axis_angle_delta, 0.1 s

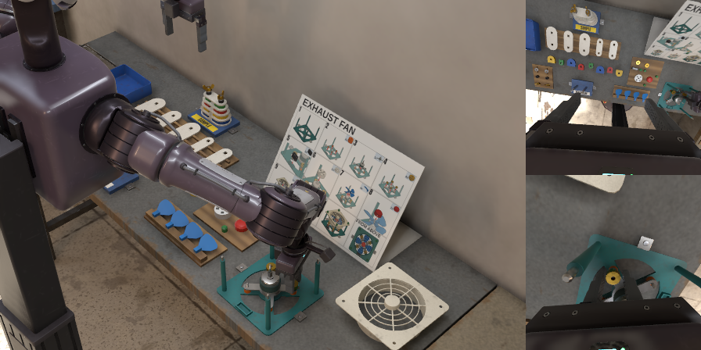R 374 -373 40, 0 0 -100, -96 -29 0, 31. L 510 114 467, 0 0 -100, 0 -100 0, 110. Base. Camera -576 -1173 1452, 55 52 -65, 68 -73 -1

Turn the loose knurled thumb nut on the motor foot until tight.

right position: 0.0 0.0 0.0; rotation: 0.00 0.00 1.00 27.1
left position: 0.0 0.0 0.0
base: 0.0 0.0 0.0
